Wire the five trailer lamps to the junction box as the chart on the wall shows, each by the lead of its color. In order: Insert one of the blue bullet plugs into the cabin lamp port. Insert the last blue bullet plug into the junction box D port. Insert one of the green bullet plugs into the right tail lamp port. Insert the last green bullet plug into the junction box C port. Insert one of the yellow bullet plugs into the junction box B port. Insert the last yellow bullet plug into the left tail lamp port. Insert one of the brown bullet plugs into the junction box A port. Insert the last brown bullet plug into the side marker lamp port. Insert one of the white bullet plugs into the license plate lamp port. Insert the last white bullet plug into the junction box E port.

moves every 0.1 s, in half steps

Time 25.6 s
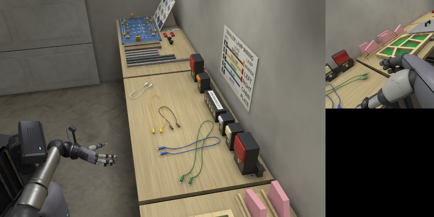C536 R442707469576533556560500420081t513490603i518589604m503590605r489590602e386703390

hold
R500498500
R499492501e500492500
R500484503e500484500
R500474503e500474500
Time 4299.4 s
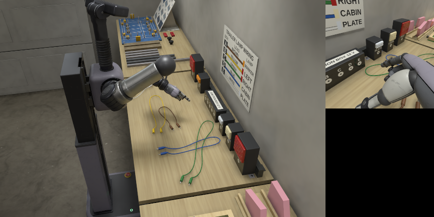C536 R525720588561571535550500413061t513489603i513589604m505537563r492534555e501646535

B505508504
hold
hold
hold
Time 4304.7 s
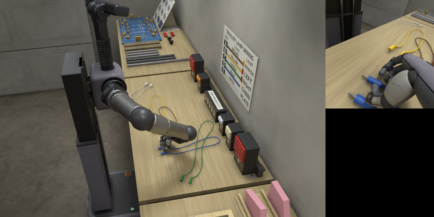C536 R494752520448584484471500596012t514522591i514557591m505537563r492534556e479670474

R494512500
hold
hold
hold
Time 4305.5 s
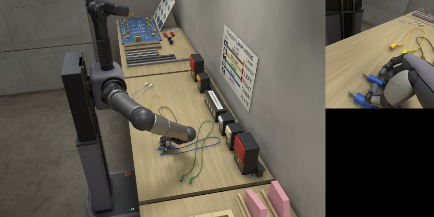C536 R493754520449584484471500596012t516522590i514557591m505537563r492534556e479671474

Rt498499501
Rt497499501
Rt496499501
Rt495499501
R496510496
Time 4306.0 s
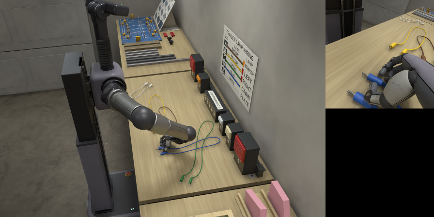C536 R494754520449584483470502596011t517523590i514557591m505537563r492534556e480670475

Rt496503500i500496500
R494510494t497505500
R494510492i500496501
Ri500495500
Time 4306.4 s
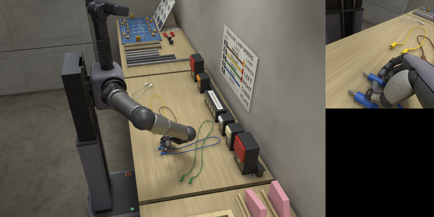C536 R493754520449584483470502596005t517528590i515553592m505537563r492534556e479671475

hold
R499496501t499500500i500495500
R500488506t500501498i501496498r500500499
R501468504t502511493i503488492m500500498r500500498
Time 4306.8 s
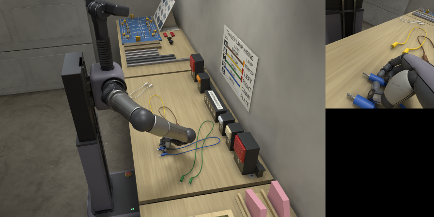C536 R493755519449584484471500596003t514527590i515549592m505536562r492534556e479671474

R504448501500494500500t503520487i504481485r500500497
R514440500500474500500t502517491i503485490m500500497
R528446499500452500500t502515492i503486491m500500497r500500498
R541464501500434500500t502517490i503484489r500500498
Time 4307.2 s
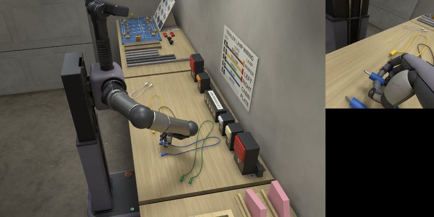C536 R495746519451584478459500591000t515529589i516548590m505537559r492534553e480667476

R545482502500426500500t502513492i502487492m500500497r500500498
R545492502501422499500t501509495i501491495r500500498
R545494499501422499500m500500497r500500498
R545494499501422499500t502511494i503489493r500500498
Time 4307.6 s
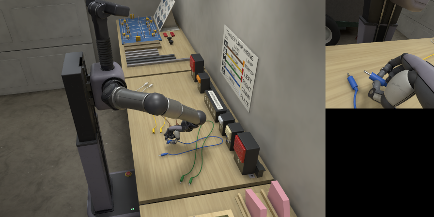C536 R504743518467585459422500563001t515529589i515548590m505537556r492534550e493662489

R547494498500422500500t501508496i502492496m500500498r500501498
R547494498500422500500m500501498r500501498
R547494498500422500500
R545494496501422499500t501511495i501489495r500501499
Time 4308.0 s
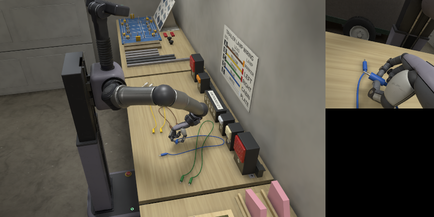C536 R513742517489585449402500520002t515529589i517548591m505537553r492535548e500660500

R545496496501422499500
R544496495501422499500
R544496495499422499500
R545494496499422499500
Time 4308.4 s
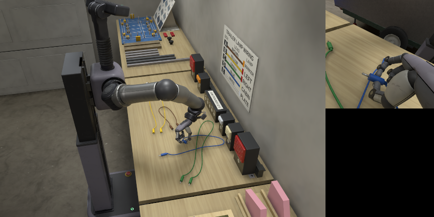C536 R521742516511586450402500478001t514528590i519547591m505538553r492536547e502658506

R545494496499422499500
R547496495501422499500t504512494r500501499
R545496494501422499500
R547496495501422499500
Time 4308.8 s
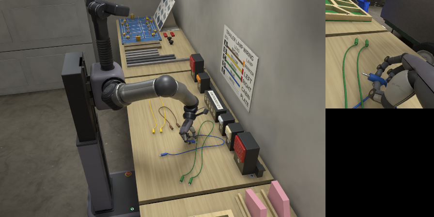C536 R532741515536586463428501431001t514528590i519547591m505538553r492536547e501654507

R545496494500422500500
R547496495499422499500e478486471
R548498493499422499500e475488465
R552500495500422497500
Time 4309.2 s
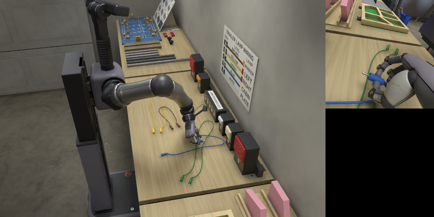C536 R541741514549585484468501405001t514528590i519547591m505538553r492537546e498652503

R561504497501424499500t504515492i499487491
R571516502500436500500t504517490i499485489
R578528506500452500500t505519488i501483487
R569530509499472499500t504521486i503482486
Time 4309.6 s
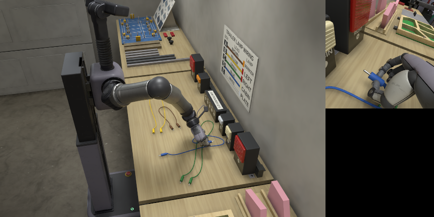C536 R553744515552585505508501400001t516529590i516547591m505538553r492537546e496652499

R550526509t504523485i504480485
R526514508t503523484i505480484
R510504504501500499500t502520488i504482487m500501499
Rt501516491i503486490m500501498r500500499
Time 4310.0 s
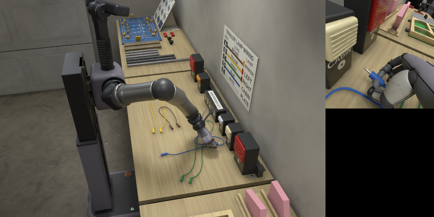C536 R560747516552585508513501401001t517529590i515547591m505538553r492537546e499655502

Rt501511495i502490494
hold
Rm500500501r500500501
hold
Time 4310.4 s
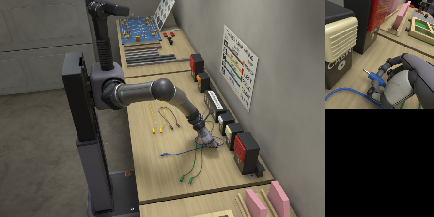C536 R560747516552585508513501401002t517529590i517548592m505539551r492537546e499655502

R499498501499500501500
R503498503499498504500
R510498507499496510500
R520498511496496518500
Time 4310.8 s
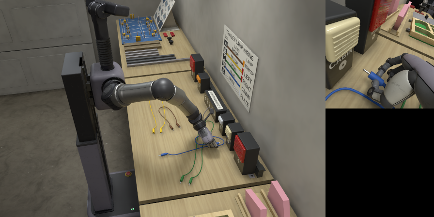C536 R560747516550586508514501401002t517529590i517548592m505539552r492537547e499655502

R526498514495494523500
R527496515493494524500
R526496514495494523500
R521496510496496516500
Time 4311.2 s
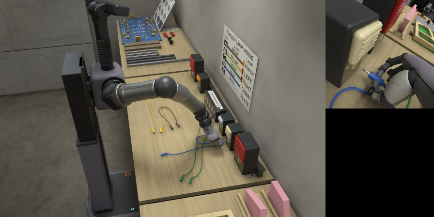C536 R564747518538592507517500401002t517529590i517548592m505539552r492537547e501655507

R517496508499496510500
R514496505i500489493m500499500
R513496504
R509498503
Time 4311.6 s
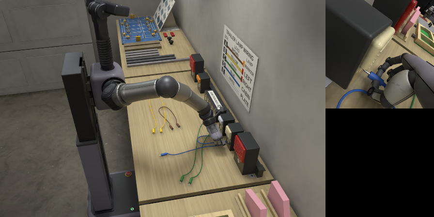C536 R568747519532594507519501402001t517529590i518548592m505538552r492537547e503656508

R509498503499500499500
R506498503
R507496504t503513493i500486491
Rt503516491i500484489
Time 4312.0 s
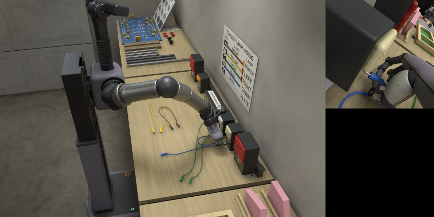C536 R568747519533594506519500402001t515529590i518547592m505538552r492537547e503657509

Rt504519489i502483487
Rt505521487i504481486
Rt505523485i505480484
Rt505523484i505479483
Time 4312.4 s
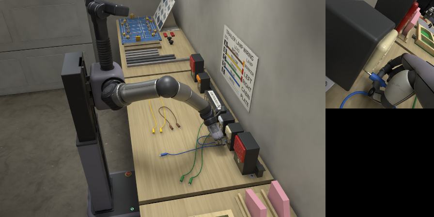C536 R569747520533594506519500402001t515529590i515547591m505538552r492537547e503657509

R501498501
R494500500
R489500497
R483500497
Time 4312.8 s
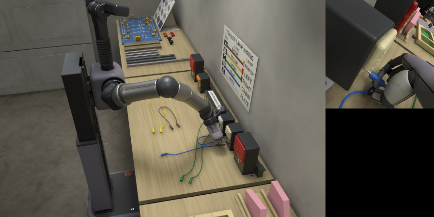C536 R568747520533594506519500402000t516530590i516547591m505538552r492537547e503656509

R484498499t503520488i505481486
R489496500t502516491i504484489m500501499r500500499
Rt501511494i503488493
Rt500510495i502490494
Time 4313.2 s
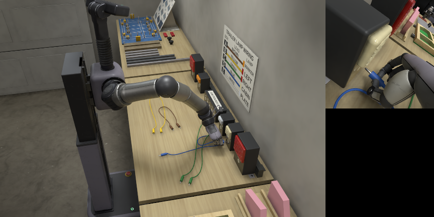C536 R566747519533594506519500402001t518529590i515547592m505538552r492537546e502656508

hold
hold
Ri501489493m500499501r500500501
hold
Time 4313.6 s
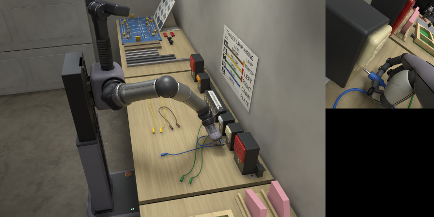C536 R566747519533594506519500402002t517529590i517548592m505539551r492537546e502656508

hold
hold
hold
R500496503499500504500
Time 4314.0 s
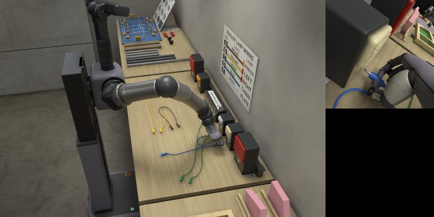C536 R566747519533594506519500402001t517529590i516547592m505538552r492537547e502656508

R503494503499500507500
R507494504499498507500
R510496504
R511496505
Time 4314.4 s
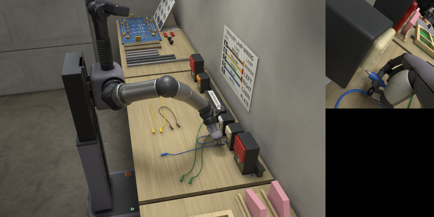C536 R567747519529595506520500402001t517529590i516547592m505538552r492537547e503656509

R510496504
R509496503
R506496503
R504498504
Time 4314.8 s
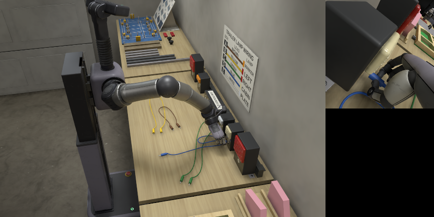C536 R569747520529596506520500402001t517529590i516547592m505538552r492537547e503657509

hold
Rt501513493i503487491
Rt501516492i503485489
Rt501518490i504483487
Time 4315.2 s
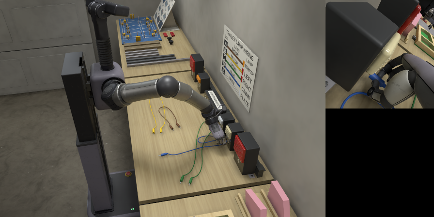C536 R569747520529596506520500402001t516529590i515547592m505538552r492537547e503657510

Rt502521487i505480484
R503496503500500497500t502523485i505478482
R506496503501500493500
R509496505503500489500i506478481
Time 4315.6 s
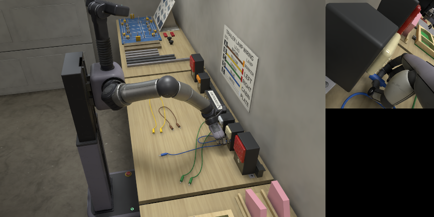C536 R570747520530595506520500402000t516530590i515548592m505538552r492537547e503657510

R511496508504500487500
R514496511501500490500
R516496512
R519496515
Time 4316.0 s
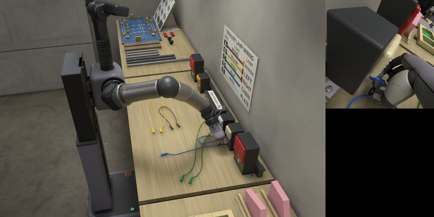C536 R571747520535593507519500402000t515530590i515548592m505538552r492537547e504657510

R520496517500498497500
R519496518
R519494518
hold
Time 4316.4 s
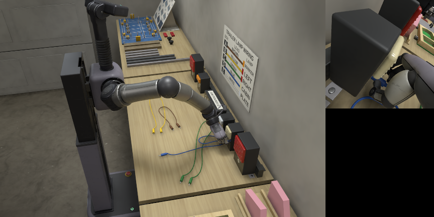C536 R573747520536593507519500402000t514531590i515549592m505538552r492537547e504658511

hold
hold
R507496510
R500496506
R493496502500498500500
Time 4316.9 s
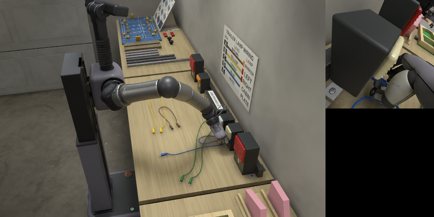C536 R573747520536593507519500402000t513531590i515549592m505538552r492537547e504658511

R490496499
R492496500500498503500t504521484i506477481
hold
R497496503500500500500
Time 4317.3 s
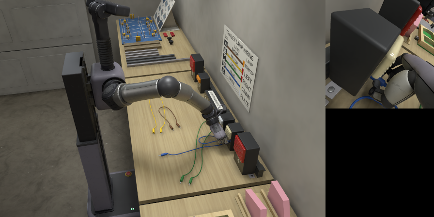C536 R572747520535593507520500402000t515531590i515549592m505538552r492537547e504657510

R501496504500500497500
R503496506
hold
hold
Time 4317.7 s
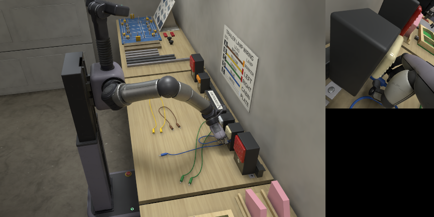C536 R572747520536593507520500402000t515531590i515549592m505538552r492537547e504657510

R499498501500500500500
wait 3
Rt502519487i505480485
Rt501509495i502490495
Rt500499500i500500501
Rt500498500i500502500
Rt500497500i500503500
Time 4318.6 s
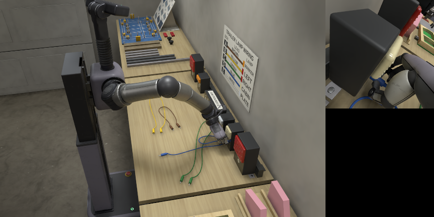C536 R572747520536593507520500402003t515529591i515550593m505538552r492537547e504657510

Rt500496500i499503499
Rt500492501i499507499m500499504r500499503
Rt499494500m500499505r500498505
Rt500497500i500503499m500500505r500498505
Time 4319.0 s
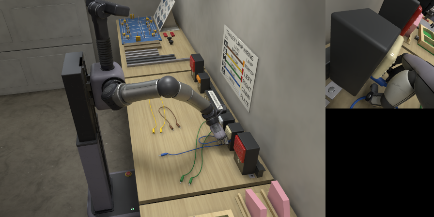C536 R572747520536593507520500402012t515522591i514557592m505537555r492535549e504657510

Rm500500505r500499505
Rm500500505r500499504
R493490502501500496500
R486478500501500490500m500500502
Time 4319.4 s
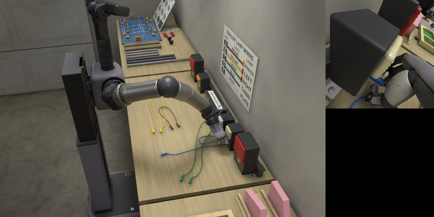C536 R572747520536593508520500402012t515522591i514557591m505537561r492534555e504657510

R466462498503508483500
R446448495502518477500
R436456494501538479500
R438472495500556486500
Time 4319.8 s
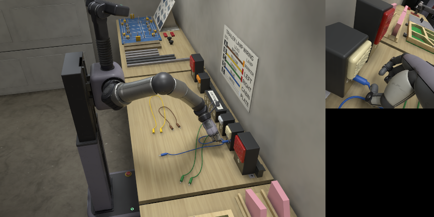C536 R563739519549587503505500400012t515522591i514557591m505537562r492534555e499651506

R443490498498570493500
R449500501499574499500
R449502501499576499500
R449502501500576500500
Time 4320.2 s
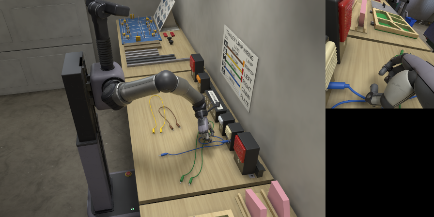C536 R554738518547586480461500408012t515522591i514557591m505537562r492534555e502652512

R448502500500574500500
R449502501500574500500
R450500500497574500500
R450500500497576500500
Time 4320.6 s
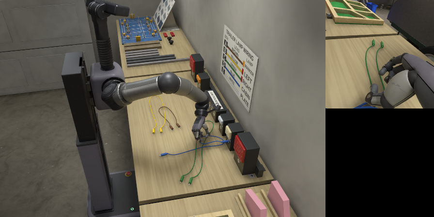C536 R546739517536586463428500430012t515522591i514557591m505537562r492534555e504655514

R450500500497574500500
R450502500499574499500
R452502498499574499500
R452502498500576500500
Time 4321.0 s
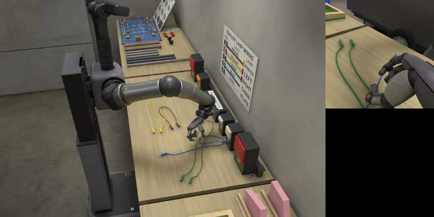C536 R536739516513585449403500475012t515522591i514557591m505537562r492534555e505659513

R452500498499576501500
R452500498499576501500
R452500498497574500500
R452502495497574500500
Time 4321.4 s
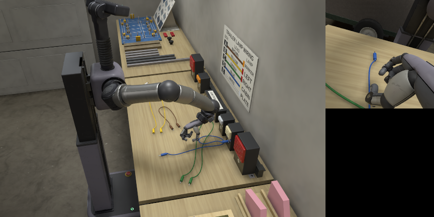C536 R528740516492585448401500515012t515522591i514557591m505537562r492534555e504661508

R452500495499574501500
R452500495499574501500
R452500495499574501500
R453502497500574500500
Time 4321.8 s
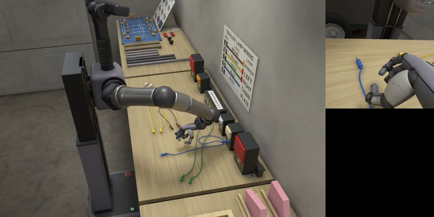C536 R519740515469584456418500557012t515522591i514557591m505537562r492534555e499662498

R452502495500576500500
R452502495499574501500
R452508495499570501500
R457518495499564501500e431524428
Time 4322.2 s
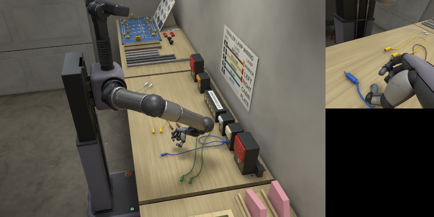C536 R509741514451584476456500590012t515522591i514557591m505537562r492534555e489663485

R469526498500548500500e445536442
R480530500500530500500e468536464
R490522502e486522483
hold
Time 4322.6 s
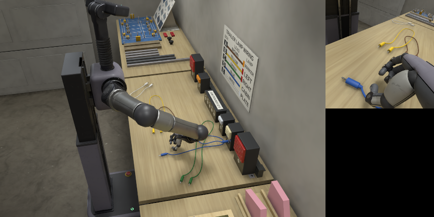C536 R506746514447584485473500596012t515522591i514557591m505537562r492534555e482668477

R499502501
R499500501500500500500
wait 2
R494502497
R484508493500498500500
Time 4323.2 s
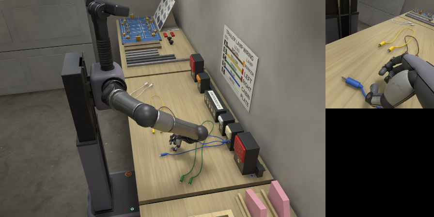C536 R506746514447584485473500596012t515522591i514557591m505537562r492534555e482668477

R471518484500494500500
R459526477500492500500
R459532477
R466534484500496500500
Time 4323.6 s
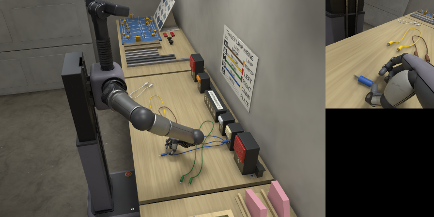C536 R500750510448584484470500595012t515522591i514557591m505537562r492534555e478671474

R479530490
R487522496
R493512499
hold
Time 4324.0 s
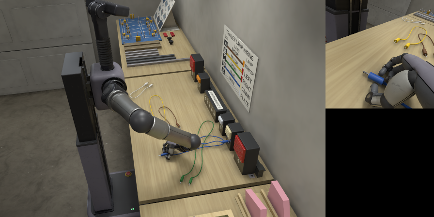C536 R497755509448584483469500595012t515522591i514557591m505537562r492534555e478672473

hold
Rm500500501
hold
Rt500502500i500498500
